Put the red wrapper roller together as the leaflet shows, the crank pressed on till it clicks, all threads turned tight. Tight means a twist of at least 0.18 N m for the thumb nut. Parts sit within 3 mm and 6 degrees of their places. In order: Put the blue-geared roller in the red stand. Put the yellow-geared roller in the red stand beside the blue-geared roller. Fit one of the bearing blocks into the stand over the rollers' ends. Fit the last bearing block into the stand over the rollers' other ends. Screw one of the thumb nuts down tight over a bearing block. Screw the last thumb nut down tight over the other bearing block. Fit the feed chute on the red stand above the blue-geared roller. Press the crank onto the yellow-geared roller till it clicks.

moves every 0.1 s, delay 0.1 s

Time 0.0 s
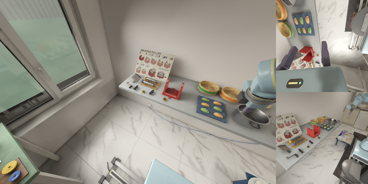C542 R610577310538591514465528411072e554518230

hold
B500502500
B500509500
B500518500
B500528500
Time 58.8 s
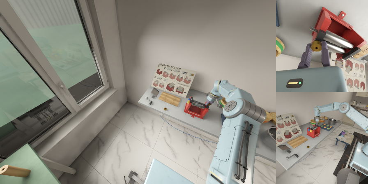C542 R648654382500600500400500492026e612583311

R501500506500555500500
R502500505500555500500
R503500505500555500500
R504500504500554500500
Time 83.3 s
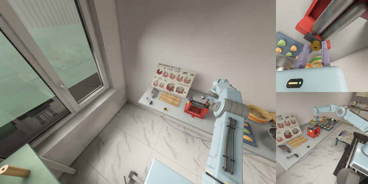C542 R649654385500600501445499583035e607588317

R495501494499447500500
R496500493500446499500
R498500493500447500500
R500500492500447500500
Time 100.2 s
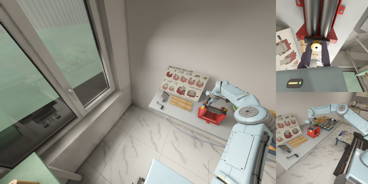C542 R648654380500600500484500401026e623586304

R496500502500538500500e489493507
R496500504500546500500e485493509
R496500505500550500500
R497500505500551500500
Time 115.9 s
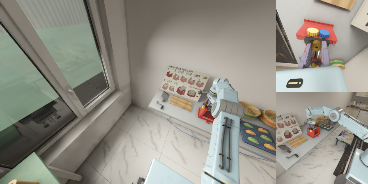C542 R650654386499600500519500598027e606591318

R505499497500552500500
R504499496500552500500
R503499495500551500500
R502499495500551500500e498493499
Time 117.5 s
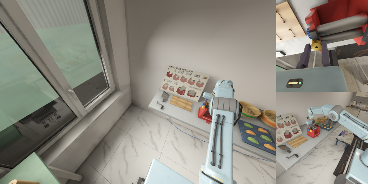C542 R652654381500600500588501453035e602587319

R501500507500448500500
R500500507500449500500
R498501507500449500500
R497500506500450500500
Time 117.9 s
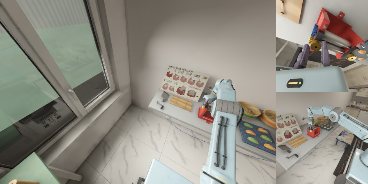C542 R653653384500600500598500518035e606591319

R495500505500449500500
R494500505500448500500
R494500504500449500500
R493500502500448500500
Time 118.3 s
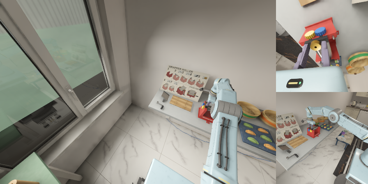C542 R651653387499600501557500582035e607593319

R493500500500447500500
R492500499500446500500
R493500498500446499500
R493500496500446499500
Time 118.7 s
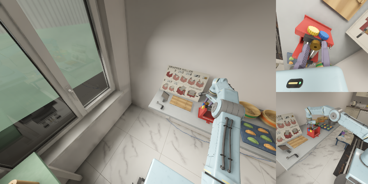C542 R648654387499600500470499596035e607590318

R494500495500447500500
R496500494500446500500
R497500493500446500500
R498499492500446500500
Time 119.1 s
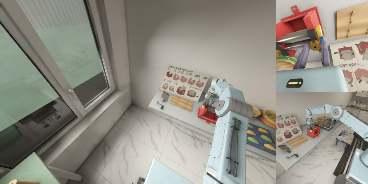C542 R645654385500600500409499542035e608584315

R500500492500446500500e512492488
R502500493500448500500
R504500493500449500500
R504500494500449500500
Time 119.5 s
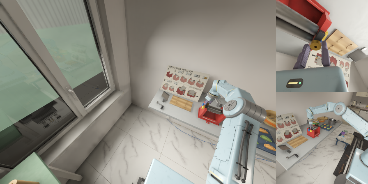C542 R645654382499600500407500462035e612581310

R505500495501450500500
R506500495500450500500
R506500497500453500500
R507501499500454500500
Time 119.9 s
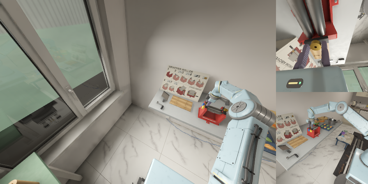C542 R647654379500600500460500408035e616581307

R506500501500458500500
R504500503500466500489
R502500502500479500500
R501500501
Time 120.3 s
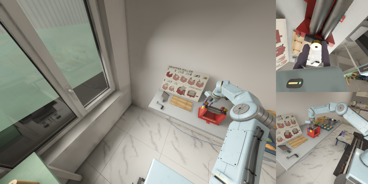C542 R650654379500600500516500401035e618584306

R501500501500499500500
R501500501500501500500
R499500501500511500495
R498500500500524500500
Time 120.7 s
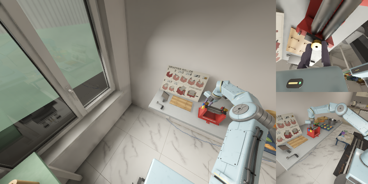C542 R650654380499600500528500404027e619584307

R496500501500537500500
R495500501500546500500
R495500502500550500500
R495500503500549500500
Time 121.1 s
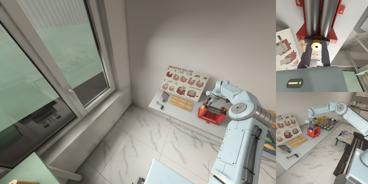C542 R648654380499600500477500403027e617582307

R496500504500550500500
R497500505500551500500e493501506
R497500505499551500500e494504506
R498500506499552500500
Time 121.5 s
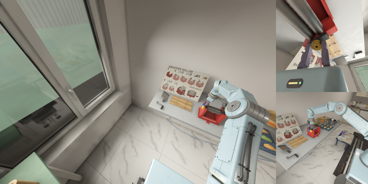C542 R646654381499600501416500445027e613581310

R499500506500553500500
R501500506500554500500
R502500506500555500500
R503500506500555500500
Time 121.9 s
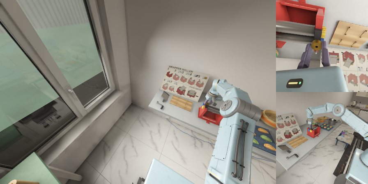C542 R646654384499600501403499523027e610583313

R504500505500554500500
R505500504500554500500
R505500503500554500500
R505500502500554501500
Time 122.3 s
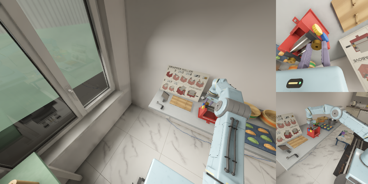C542 R647654386500600501443499582027e607587316

R506500501500554501500
R505500499500553500500
R505500498500553500500
R504500497500552501500
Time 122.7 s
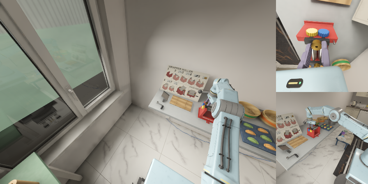C542 R650654386500600501531500595027e606591318

R504500496500552501500
R503500496500552500500
R502500495500552500500
R501500495500551500500
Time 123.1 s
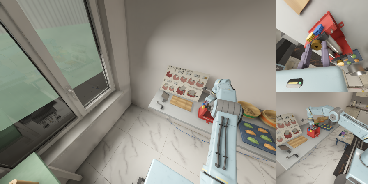C542 R652654385500600501590500545027e605591319

R499500495500552500500
R498500495500551501500
R498500496500546501500
R498500497500537500500
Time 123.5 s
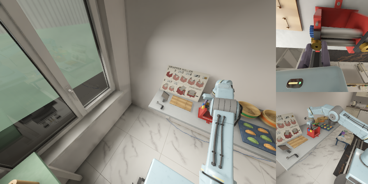C542 R652654382499600500595501469027e602588320

R498499498500523500500
hold
hold
R502499501500488500510
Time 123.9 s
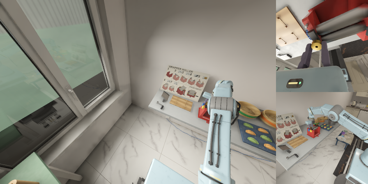C542 R652654381499600500577501436027e599587320

R504499502500474500508
R504500504500460500500
R503500506500452500500
R502500507500449500500
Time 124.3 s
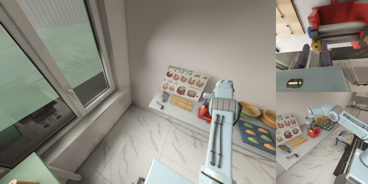C542 R652653382499600500591501458035e602588320

R500501507500449500500
R498501506500449500500
R497500507500449500500
R496500506500449500500
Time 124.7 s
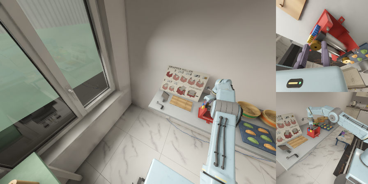C542 R653654385499600500590500543035e605592319

R495501505500448500500
R493499503500448500500
R492499503500447500500
R492500501500447500500
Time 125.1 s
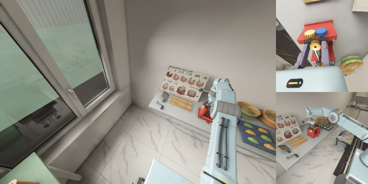C542 R651654387499600500543500590035e606593319

R492501499500446500500e502488494
R493500498500446500500
R494499496500447500500
R494500495500447500500
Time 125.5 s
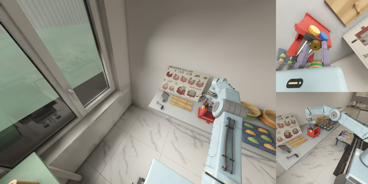C542 R647653387499600500454499589035e607589317

R495499494501448500500
R497500493501448500500
R498500493500447499500
R500500493500448499500
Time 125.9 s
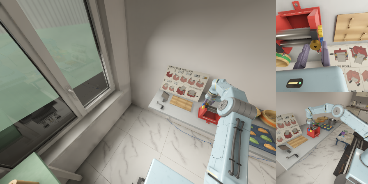C542 R645653384499600501404499528035e609583313

R501500493500448500497
R503500494500455500497
R504500497500466500489
R503500499500480500500
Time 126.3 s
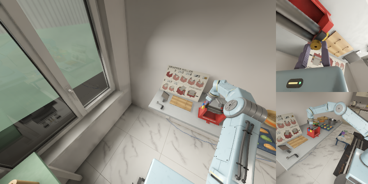C542 R645653382499600500408500461032e612581310

hold
R500500500500499500500
R500500500500500500495
hold
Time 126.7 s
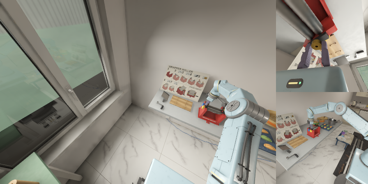C542 R646653381499600500420500439027e613581309

hold
R499500501500513500500
R499500503500527500500
R499500504500539500500
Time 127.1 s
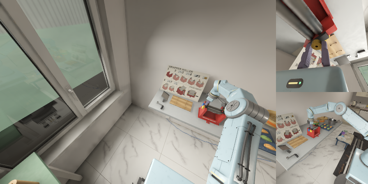C542 R646653381499600500416500446027e613581310

R499500506500548500500
R500500506500552500500
R501500506500552500500
R502500506500553500500
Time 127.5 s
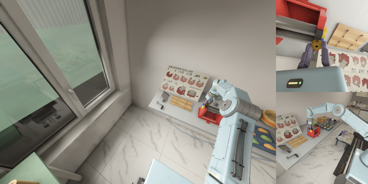C542 R646653384499600501401499511027e609583313

R503500505500552500500
R504500504500552500500
R505500504500553501500
R505500503500552501500
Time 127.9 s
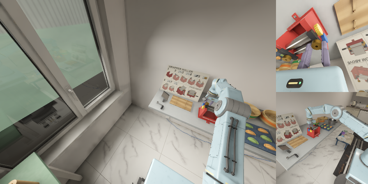C542 R647653386500600501439499580027e606586316

R505500502500554500500
R505500500500553500500e502506502
R505500499500552500500
R505500498500553501500
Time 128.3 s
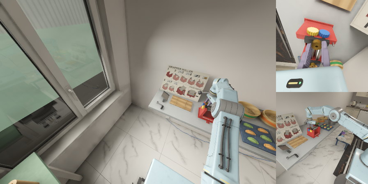C542 R650653386500600500515500599027e606591318

R504500498500550500500
R503500498500537500500
R500500500500496500500
hold
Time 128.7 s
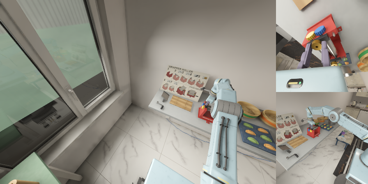C542 R651654385499600500575500566027e606592319

hold
R500500500
hold
R500500500500500500490
R501500499500506500500
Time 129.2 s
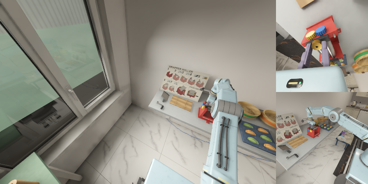C542 R651654386499600500566500576026e606592319

R501500499500514500500
R501500499500512500500
R501500500500506500500
hold
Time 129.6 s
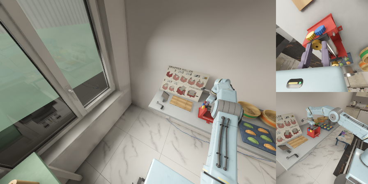C542 R651654385499600500575500567026e606591319

R500500500
hold
hold
R500500500500501500510
hold
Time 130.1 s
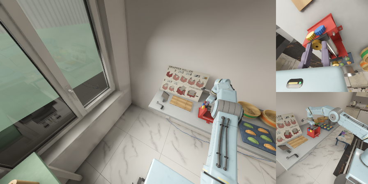C542 R651654385499600500575500566026e606591319

hold
hold
R500500500
R501500501
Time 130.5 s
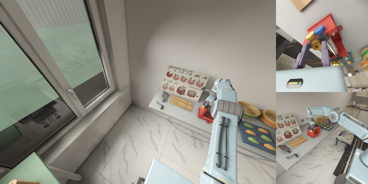C542 R651654385499600500576500565036e606591319

R502500501
R502496501
R500490501
R490489505501498501500
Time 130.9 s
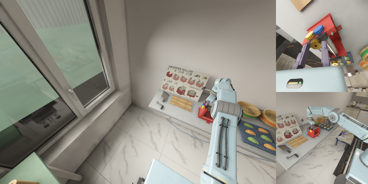C542 R652652386499600500576500565036e606593319

R478491510502497503497
R465499516504495506500
R455508521505493507497
R449513524506492508500
